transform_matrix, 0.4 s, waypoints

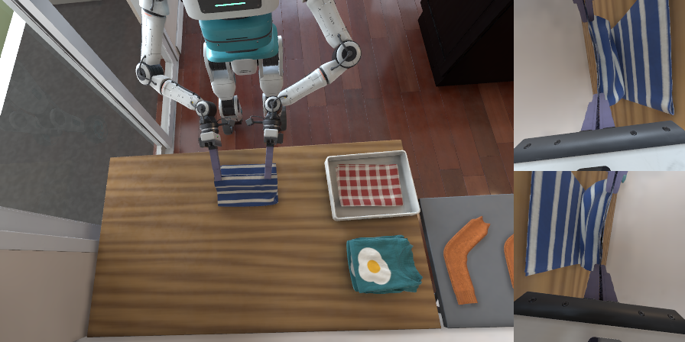R 648 -101 909, 94 10 -34, 34 0 94, 3. L 652 85 909, 93 -14 -34, -34 0 -94, 3. Base. Camera 947 100 1899, -30 -5 -95, 4 100 -7
right matrix: -0.095 0.340 0.936 0.648 0.995 -0.003 0.102 -0.101 0.037 0.940 -0.338 0.909; gripper: 0.003
left matrix: -0.137 -0.339 0.931 0.652 -0.990 0.003 -0.144 0.085 0.046 -0.941 -0.336 0.909; gripper: 0.003
base: 0.000 0.000 0.000

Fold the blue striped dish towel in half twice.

right matrix: -0.095 0.342 0.935 0.648 0.995 -0.004 0.102 -0.101 0.038 0.940 -0.339 0.909; gripper: 0.004
left matrix: -0.136 -0.342 0.930 0.652 -0.990 0.004 -0.144 0.085 0.046 -0.940 -0.338 0.909; gripper: 0.004
